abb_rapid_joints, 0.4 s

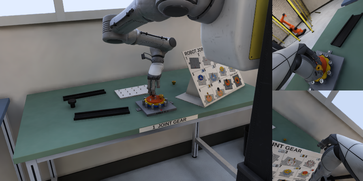R joints 46 89 -37 115 -108 66 -137, 560 -359 353, 0 0 -100, 100 0 0, 104, tips 9 -10 133, 25 112 135, 7 113 135, -11 113 131. L joints 68 28 -86 87 97 -101 -140, 534 116 73, -1 0 -100, 83 -56 -1, 16, tips 16 -35 134, 26 -67 135, 6 -68 135, -11 -46 60. Torso joints 881. Base. Camera -458 552 514, 88 -30 -37, -35 -94 -5
T_ROB_R: MoveAbsJ [46.3,88.7,-36.9,114.6,-107.7,66.0,-137.3], vmax, fine, tool0;
T_ROB_R: g_MoveTo 103.7;
T_ROB_R: Set_thumb [8.8,-10.0,133.1];
T_ROB_R: Set_index [24.9,112.3,134.9];
T_ROB_R: Set_middle [6.5,112.7,135.3];
T_ROB_R: Set_ring [-11.4,113.1,131.3];
T_ROB_L: MoveAbsJ [68.4,27.8,-85.7,87.3,96.9,-101.3,-140.3], vmax, fine, tool0;
T_ROB_L: g_MoveTo 16.2;
T_ROB_L: Set_thumb [16.0,-34.7,133.7];
T_ROB_L: Set_index [26.1,-66.7,135.0];
T_ROB_L: Set_middle [5.8,-67.5,135.2];
T_ROB_L: Set_ring [-10.8,-46.4,60.1];
Set_torso [881.2];
Set_base [0.0,0.0,0.0];

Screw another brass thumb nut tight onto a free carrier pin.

T_ROB_R: MoveAbsJ [46.5,88.5,-36.9,114.6,-107.7,66.2,-137.2], vmax, fine, tool0;
T_ROB_R: Set_thumb [8.8,-9.9,133.1];
T_ROB_R: Set_index [24.9,112.2,134.9];
T_ROB_R: Set_ring [-11.4,113.1,131.4];
T_ROB_L: MoveAbsJ [67.7,29.9,-82.7,85.7,102.5,-97.6,-129.5], vmax, fine, tool0;
T_ROB_L: g_MoveTo 20.0;
T_ROB_L: Set_thumb [15.8,-32.8,133.3];
T_ROB_L: Set_index [25.0,-68.6,135.1];
T_ROB_L: Set_middle [5.8,-70.1,135.2];
T_ROB_L: Set_ring [-10.8,-46.3,60.4];
